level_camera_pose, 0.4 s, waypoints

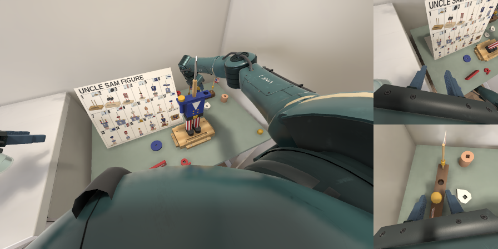R 74 464 670, 37 85 37, 71 0 -70, 48. L -431 291 186, 11 82 56, 98 0 -20, 45. Base. Head -29 52. Camera 573, 0 78 62, 100 0 0
R518616417537585537571500430048 L392573297511582556598500480045 B500500500 E500500

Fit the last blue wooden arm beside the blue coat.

R518616417537585537571500430009
